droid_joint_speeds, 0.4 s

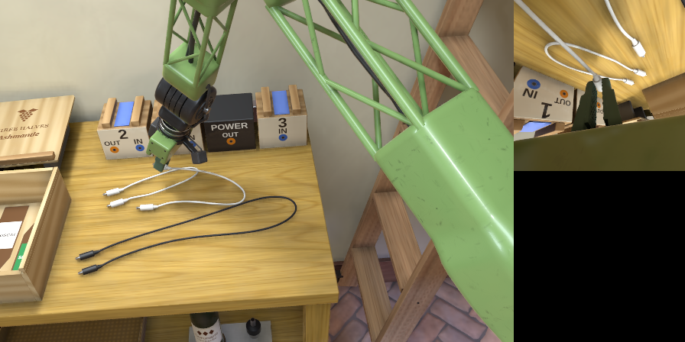R joints 4 52 102 72 12 -96, 969 -13 910, 39 17 -91, -40 92 0, 11. Torso joints 750. Base. Camera 141 390 1697, 57 -47 -68, -67 -74 -5

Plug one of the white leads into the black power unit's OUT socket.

[0.06, -0.06, 0.18, 0.31, -0.41, 0.57, 1.00, 0.000, 0.000, 0.000, 0.000]
